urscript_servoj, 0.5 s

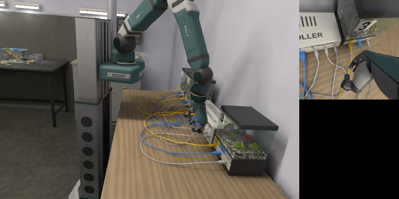R joints 36 41 112 27 11, 405 -228 98, -41 45 -80, 54 -59 -61, 12, tips 18 28 107, 17 66 108, 6 44 74. Torso joints 719. Base. Camera 284 -1005 491, -7 93 -35, 99 11 8
servoj([0.6356, 0.7192, 1.9565, 0.4709, 0.1968])
rq_move(224)
set_thumb([0.018, 0.028, 0.107])
set_index([0.017, 0.066, 0.108])
set_middle([0.006, 0.044, 0.074])
set_torso([0.719])
set_base([0.000, 0.000, 0.0000])

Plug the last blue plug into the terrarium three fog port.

servoj([0.6761, 0.6585, 2.0947, 0.3849, 0.1739])
rq_move(150)
set_thumb([0.014, 0.009, 0.117])
set_index([0.015, 0.086, 0.118])
set_middle([0.006, 0.043, 0.074])
set_base([0.000, 0.000, 0.0004])
